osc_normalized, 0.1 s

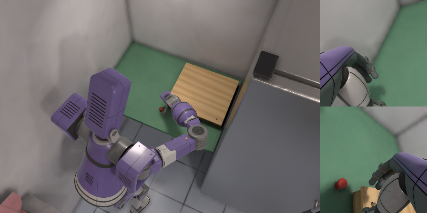R 515 12 111, 24 -9 -97, 34 94 0, 44, tips 15 17 124, 24 76 125, 6 76 125, -10 40 66. L 407 353 111, 1 -1 -100, -51 -86 0, 44, tips 15 -17 124, 24 -76 125, 6 -77 125, -10 -41 66. Base. Camera -203 -501 1687, 37 30 -88, 60 -80 -2

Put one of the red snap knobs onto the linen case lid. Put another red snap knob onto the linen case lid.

[0.000, 0.000, 0.000, 0.000, 0.000, 0.000, 0.08, 0.000, 0.000, 0.000, 0.000, 0.000, 0.000, 0.000, 0.000, 0.000, 0.000, 0.000, 0.000, 0.000, 0.000, 0.000, 0.000, 0.000, 0.000, 0.08, 0.000, 0.000, 0.000, 0.000, 0.000, 0.000, 0.000, 0.000, 0.000, 0.000, 0.000, 0.000, -0.035, -0.042, 0.051]
